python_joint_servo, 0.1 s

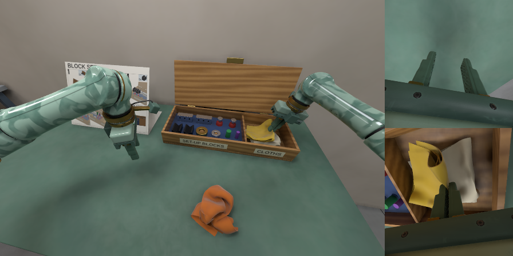R joints 78 46 -61 65 119 -108 61, 599 -344 930, 6 26 -96, -17 -95 -27, 3. L joints 84 42 -68 116 135 -134 45, 439 179 994, 0 1 -100, -97 -24 0, 43. Torso joints 301. Base. Head 0 43. Camera 164 0 1342, 73 0 -68, 0 -100 0
right.servo_j([1.364, 0.795, -1.067, 1.139, 2.080, -1.878, 1.057])
right.gripper.move(0.003)
left.servo_j([1.475, 0.734, -1.192, 2.016, 2.359, -2.346, 0.784])
left.gripper.move(0.043)
torso.move(0.301)
base.move(0.000, 0.000, 0.000)
head.move(-0.002, 0.750)

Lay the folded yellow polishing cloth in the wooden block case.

right.servo_j([1.335, 0.812, -1.044, 1.120, 2.083, -1.851, 0.999])
right.gripper.move(0.001)
left.servo_j([1.476, 0.733, -1.193, 2.016, 2.359, -2.346, 0.785])
head.move(0.000, 0.750)
